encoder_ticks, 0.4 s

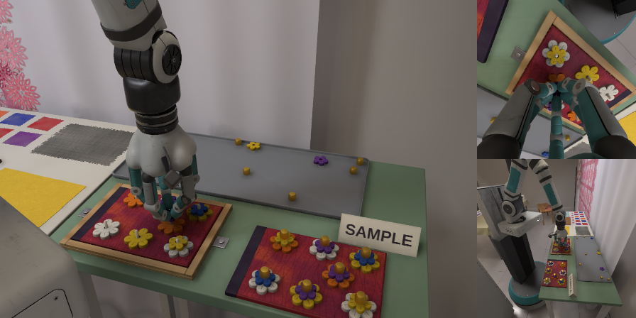R joints -14 24 136 0 21 -80, 407 91 54, 0 0 -100, -7 100 0, 12, tips 0 -13 146, 14 -5 147, 9 12 146, -9 12 147, -14 -5 147. Torso joints 696. Base. Camera 65 -366 491, 63 56 -53, 65 -76 -3
1884,2317,3590,2052,2284,1140,12,0,-13,146,14,-5,147,9,12,146,-9,12,147,-14,-5,147,696,0,0,2048

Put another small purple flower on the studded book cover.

1883,2335,3588,2052,2269,1141,0,0,-10,145,8,-2,144,6,9,144,-6,7,144,-8,-2,144,696,0,0,2048
